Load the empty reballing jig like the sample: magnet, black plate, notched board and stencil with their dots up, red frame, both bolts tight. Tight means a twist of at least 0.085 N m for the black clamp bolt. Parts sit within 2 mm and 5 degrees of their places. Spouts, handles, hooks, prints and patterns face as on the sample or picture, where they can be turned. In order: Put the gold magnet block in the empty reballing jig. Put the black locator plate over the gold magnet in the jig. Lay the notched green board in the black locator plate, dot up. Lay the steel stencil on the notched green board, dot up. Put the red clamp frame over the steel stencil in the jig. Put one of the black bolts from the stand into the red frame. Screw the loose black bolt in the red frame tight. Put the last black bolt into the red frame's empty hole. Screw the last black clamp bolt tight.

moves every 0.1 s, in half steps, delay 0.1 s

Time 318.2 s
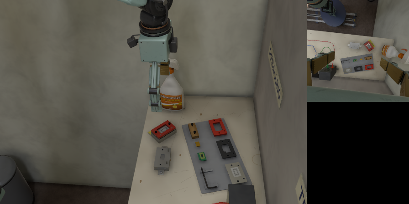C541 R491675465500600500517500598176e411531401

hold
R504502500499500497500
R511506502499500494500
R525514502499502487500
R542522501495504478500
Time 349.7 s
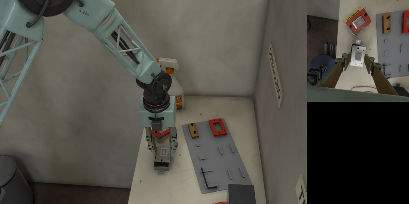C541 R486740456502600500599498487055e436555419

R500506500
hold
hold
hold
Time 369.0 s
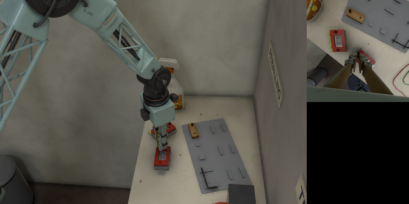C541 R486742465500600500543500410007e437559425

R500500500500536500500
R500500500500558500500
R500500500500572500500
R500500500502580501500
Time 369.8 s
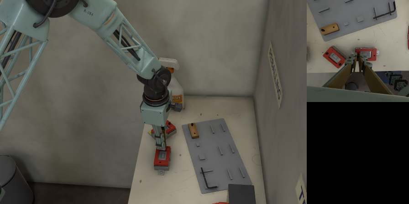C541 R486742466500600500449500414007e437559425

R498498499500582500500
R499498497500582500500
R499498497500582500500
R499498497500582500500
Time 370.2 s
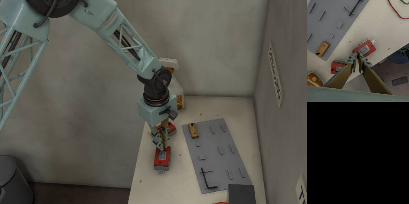C541 R486742466500600500413500451007e437559425

R498498499500582500500
R498498499500582500500
R498498496500582500500
R498498496500582500500
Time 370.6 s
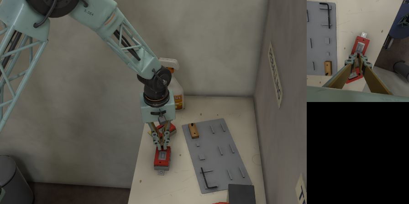C541 R487742466500600500401500517007e437559425

R497498498500582500500
R497498498500582500500
R497498498500582500500
R497498498500582500500
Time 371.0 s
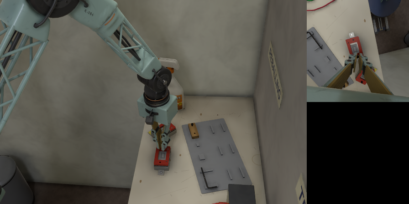C541 R487742466500600500423500564007e437559425

R497498498500582500500
R497498498500582500500
R497498498502582501500
R497498498502584501500
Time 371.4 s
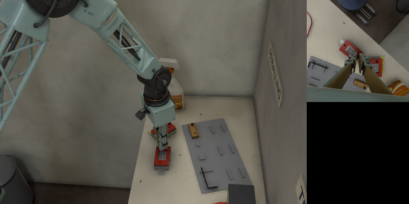C541 R487742466501600500473500596007e437559424

R496498500499584502500
R496498500499584502500
R496498500502582501500
R496498500502582501500
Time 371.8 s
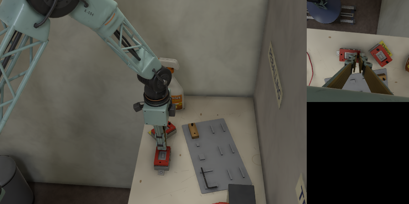C541 R487742465501600500534500594007e437559424

R496498500499582502500
R496498500499582502500
R497498501502582501500
R497498501502582501500
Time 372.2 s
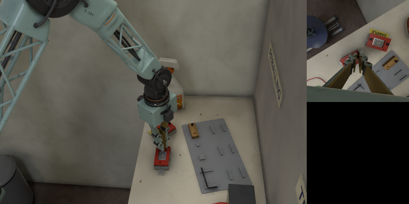C541 R487743465501600500581500558007e437559424

R497498501502582501500
R496498502500582500500
R497498501502582501500
R497498501502582501500
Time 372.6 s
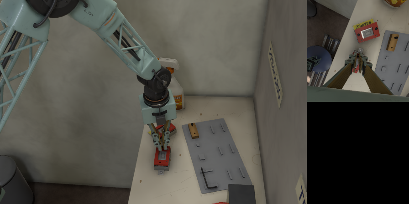C541 R487743465501600500600499501007e437559424

R499498502502580501500
R499498502499568502500
R499498502502552501500
R499498502500532500500
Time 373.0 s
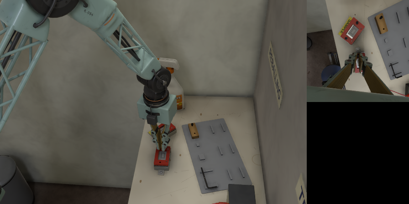C541 R486743465500600500585500447007e437559424

hold
hold
R499498502500500500510
R499498502500500500507
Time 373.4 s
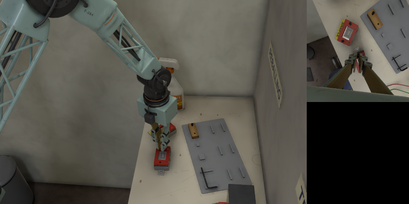C541 R486743465500600500581500442007e437559425

hold
hold
hold
R500500500500488500500
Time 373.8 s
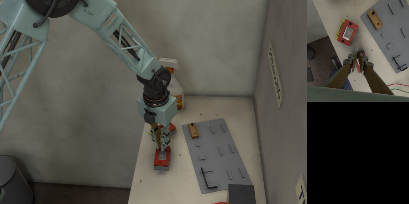C541 R486742466500600500581500442015e437559425

R501500498500472500500
R500500500500450500500
R500500500500430500500
R500500500500418500500
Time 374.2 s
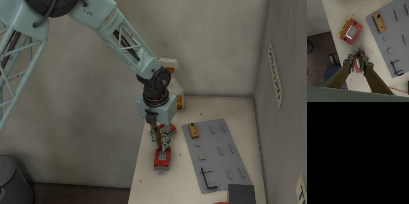C541 R486742465500600500594500465015e437559424

R500500500500418500500
R500500500500418500500
R500500500499418502500
R500500500499416502500
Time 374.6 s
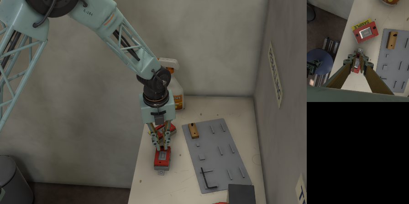C541 R486742465500600500595500532015e437559424

R500500500500418500500
R500500500500418500500
R500500500500418500500
R500500500500418500500
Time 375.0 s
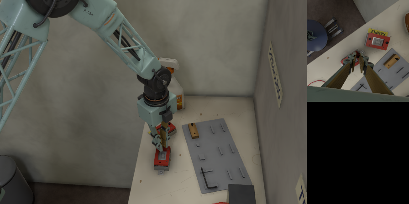C541 R486742466500600500560500580015e437559424

R500500500500418500500
R500500500500416500500
R500500500500416500500
R500500500500418500500
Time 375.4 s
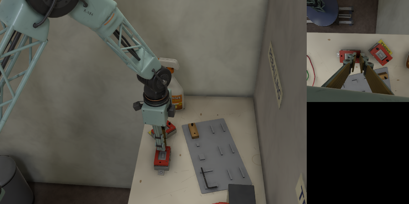C541 R486742465500600500503500600015e437559424

R500500500500418500500
R500500500500418500500
R500500500500418500500
R500500500500418500500
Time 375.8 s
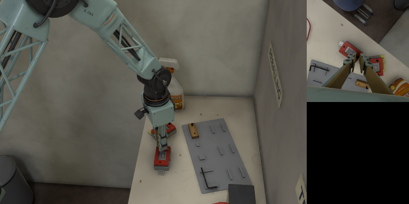C541 R486742465500600500446500584015e437559424

R500500500500418500500
R500500500500418500500
R500500500500418500500
R500500500500418500500
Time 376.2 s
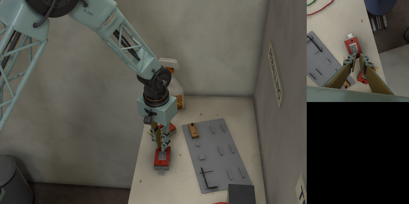C541 R486742465500600500411500545015e437559424

R500500500500416500500
R500500500500416500500
R500500500500418500500
R500500500500418500500
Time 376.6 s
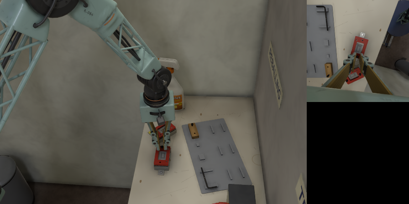C541 R486742465500600500402500478015e437559424

R500500500500418500500
R500500500500418500500
R500500500500418500500
R500500500500418500500
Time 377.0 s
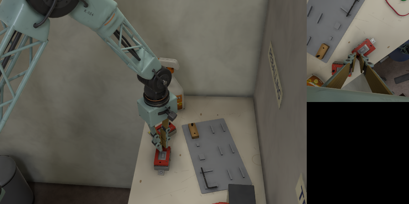C541 R486742465500600500432500426015e437559424

R500500500500418500500
R500500500500424500500
R500500500500440500500
R500500500500458500485
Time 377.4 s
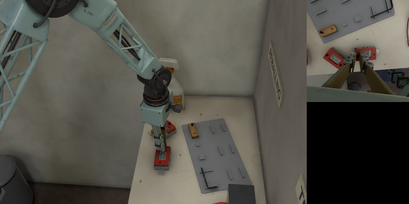C541 R486742465500600500475500403015e437559424

R500500500500478500500
R500500500500492500500
R501502498500498500500
hold
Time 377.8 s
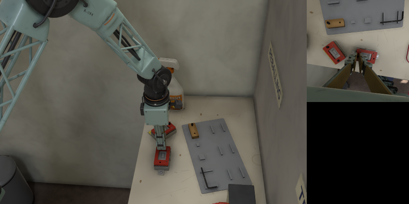C541 R486742466500600500490500400007e437559424

hold
hold
hold
R500502500500518500500
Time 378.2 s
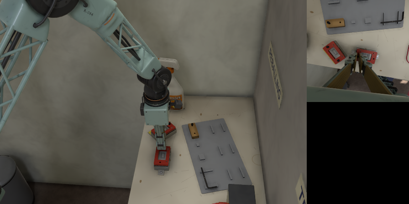C541 R486742466500600500490500400007e437559424

R500502500500536500500
R501502498500558500500
R501502498500574500500
R501502498500582500500
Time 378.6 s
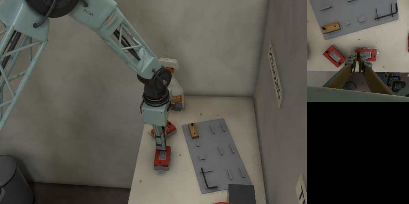C541 R486742466500600500454500411007e437559424

R499502497500584500500
R499502497500584500500
R499502497500584500500
R499502497500584500500
